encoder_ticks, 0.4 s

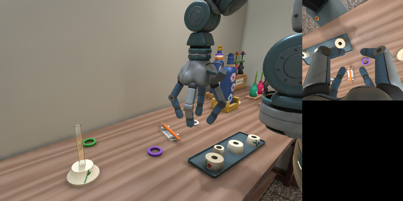R joints -24 33 -12 145 0 47 -13, 423 38 171, 0 1 -100, 100 8 0, 67, tips 0 -42 157, 43 0 158, 0 43 158, -43 0 158. Torso joints 575. Base. Camera 260 538 379, 50 -81 -30, -85 -53 0
1772,2422,1907,3699,2043,2586,1903,67,0,-42,157,43,0,158,0,43,158,-43,0,158,575,0,0,2048

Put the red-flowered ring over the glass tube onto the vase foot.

1578,2809,2042,3718,2044,2434,2009,65,0,-41,157,42,0,158,0,42,158,-42,0,158,575,0,0,2048
